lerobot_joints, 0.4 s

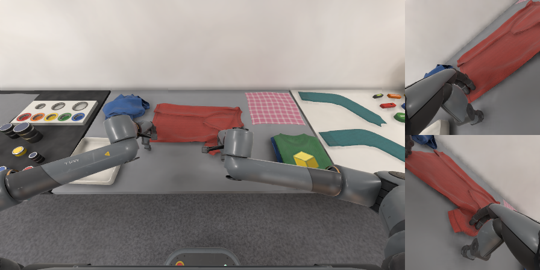R joints 38 52 -67 126 17 -81 82, 494 -80 798, 0 0 -100, 100 0 0, 51, tips 17 13 124, 27 80 125, 6 81 124, -16 81 121. L joints 28 69 -53 122 27 -61 68, 545 218 797, 1 0 -100, -100 1 -1, 51, tips 17 -13 124, 27 -80 124, 6 -81 124, -16 -81 121. Torso joints 583. Base. Head 0 50. Camera 126 0 1333, 64 0 -77, 0 -100 0
{"right_j1.pos": 37.9, "right_j2.pos": 51.8, "right_j3.pos": -66.9, "right_j4.pos": 126.4, "right_j5.pos": 16.9, "right_j6.pos": -81.0, "right_j7.pos": 81.6, "right_grip.pos": 53, "right_thumb_x.pos": 16.9, "right_thumb_y.pos": 12.8, "right_thumb_z.pos": 123.7, "right_index_x.pos": 26.6, "right_index_y.pos": 80.2, "right_index_z.pos": 124.6, "right_middle_x.pos": 5.6, "right_middle_y.pos": 80.7, "right_middle_z.pos": 124.5, "right_ring_x.pos": -15.7, "right_ring_y.pos": 81.3, "right_ring_z.pos": 121.1, "left_j1.pos": 27.5, "left_j2.pos": 68.9, "left_j3.pos": -52.5, "left_j4.pos": 122.3, "left_j5.pos": 26.6, "left_j6.pos": -61.3, "left_j7.pos": 68.3, "left_grip.pos": 53, "left_thumb_x.pos": 17.0, "left_thumb_y.pos": -13.1, "left_thumb_z.pos": 123.5, "left_index_x.pos": 26.6, "left_index_y.pos": -80.5, "left_index_z.pos": 124.4, "left_middle_x.pos": 5.6, "left_middle_y.pos": -80.7, "left_middle_z.pos": 124.1, "left_ring_x.pos": -15.7, "left_ring_y.pos": -81.3, "left_ring_z.pos": 121.0, "t1.pos": 582.5, "forward.pos": 0.0, "left.pos": 0.0, "turn_left.pos": 0.0, "pan.pos": 0.0, "tilt.pos": 50.0}

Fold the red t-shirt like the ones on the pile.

{"right_j1.pos": 37.8, "right_j2.pos": 51.5, "right_j3.pos": -67.1, "right_j4.pos": 125.6, "right_j5.pos": 17.0, "right_j6.pos": -80.5, "right_j7.pos": 81.5, "right_grip.pos": 39, "right_thumb_x.pos": 18.0, "right_thumb_y.pos": 26.0, "right_thumb_z.pos": 122.7, "right_index_x.pos": 25.6, "right_index_y.pos": 73.4, "right_index_z.pos": 124.6, "right_middle_x.pos": 5.6, "right_middle_y.pos": 76.9, "right_middle_z.pos": 124.3, "right_ring_x.pos": -14.7, "right_ring_y.pos": 74.3, "right_ring_z.pos": 121.1, "left_j1.pos": 27.6, "left_j2.pos": 68.1, "left_j3.pos": -53.0, "left_j4.pos": 121.2, "left_j5.pos": 26.6, "left_j6.pos": -60.9, "left_j7.pos": 68.0, "left_grip.pos": 40, "left_thumb_x.pos": 17.8, "left_thumb_y.pos": -25.4, "left_thumb_z.pos": 122.4, "left_index_x.pos": 25.6, "left_index_y.pos": -73.7, "left_index_z.pos": 124.4, "left_middle_x.pos": 5.6, "left_middle_y.pos": -77.9, "left_middle_z.pos": 124.1, "left_ring_x.pos": -14.7, "left_ring_y.pos": -75.3, "left_ring_z.pos": 121.0, "t1.pos": 581.7, "forward.pos": 0.0, "left.pos": 0.0, "turn_left.pos": 0.0, "pan.pos": 0.1, "tilt.pos": 50.0}
